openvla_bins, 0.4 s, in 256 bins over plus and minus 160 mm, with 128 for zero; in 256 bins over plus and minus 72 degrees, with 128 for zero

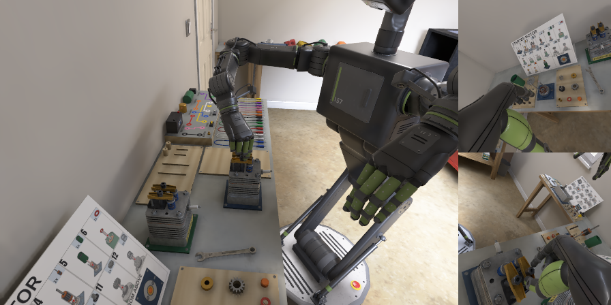R 40 6 834, -2 83 56, 51 49 -71, 9, tips 15 30 125, 15 64 126, 7 43 74, -10 40 66, -22 39 59. L 253 77 451, -2 83 56, 90 -23 36, 96, tips 15 12 123, 21 -106 124, 4 -106 125, -13 -107 122, -28 -104 102. Base. Camera 652, 2 -83 -56

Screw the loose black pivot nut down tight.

127 129 127 130 72 90 24 128 128 128 128 128 128 127 128 129 128 128 128 128 128 128 128 129 128 128 128 128 255 128 128 128 128 128 128 128 128 128 128 128 128 128 128 128 128 128 128
